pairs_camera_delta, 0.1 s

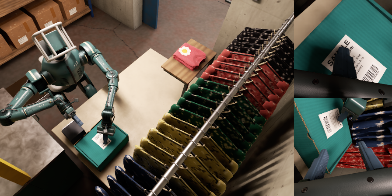R -431 169 1404, 66 75 8, 35 -22 -91, 60. L -277 294 1431, -14 92 37, -98 -18 8, 0. Base. Camera 1501, 3 -54 -84

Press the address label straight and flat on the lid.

R: position x=-14 y=-9 z=-15 rotation rx=+3.1 ry=-3.4 rz=+2.3 grip=+1 | L: position x=+1 y=+3 z=+3 rotation rx=+0.2 ry=+0.0 rz=-0.1 | base forward=+0 left=+0 turn_left=+0.0
